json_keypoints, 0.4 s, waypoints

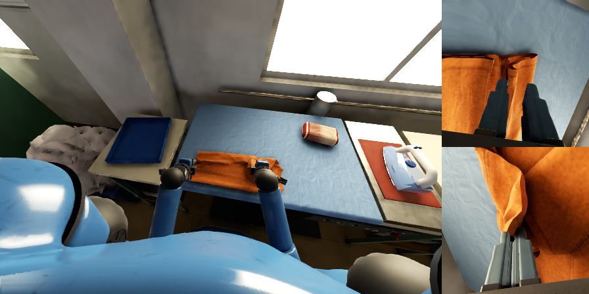R 466 -108 898, 65 1 -76, -76 -1 -65, 3. L 420 212 907, 67 0 -74, 74 0 67, 20. Base. Head 10 55. Camera 101 13 1552, 56 10 -82, 18 -98 0
{"right": {"points": [387.5, -109.1, 988.6, 474.4, -108.4, 905.1, 457.2, -108.6, 890.2]}, "left": {"points": [339.5, 211.9, 996.3, 434.6, 211.8, 920.4, 405.1, 211.7, 893.8]}, "base": [0.0, 0.0, 0.000], "head": [0.176, 0.961]}

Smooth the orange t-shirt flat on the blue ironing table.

{"right": {"points": [366.9, -109.9, 956.0, 458.0, -109.0, 877.2, 443.8, -109.1, 863.2]}, "left": {"points": [340.8, 212.1, 996.8, 434.9, 211.8, 919.8, 405.1, 211.7, 893.6]}, "base": [-0.1, -0.7, 0.000], "head": [0.180, 0.962]}
